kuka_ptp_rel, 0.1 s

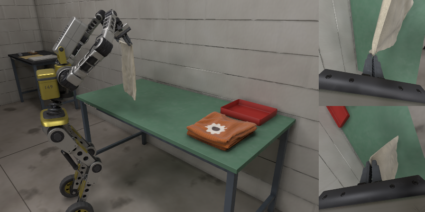R joints 136 28 -85 79 -79 103 -37, 465 -129 1302, 53 0 -85, -85 -1 -53, 4. L joints 134 28 -82 80 99 -105 -36, 466 133 1302, 53 0 -85, -85 -1 -53, 2. Torso joints 372. Base. Camera -81 -1713 1506, 40 84 -36, 90 -44 -2

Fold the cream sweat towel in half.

R: PTP_REL {A1 0.01, A2 -0.05, A3 0.00, A4 -0.03, A5 0.00, A6 0.01, A7 0.01}
R: GRIP(0.0)
L: PTP_REL {A1 -0.01, A2 0.14, A3 0.04, A4 0.30, A5 -0.17, A6 0.13, A7 -0.34}
L: GRIP(0.0)
SET_base({forward 0.0, left 0.0, turn_left -3.51})
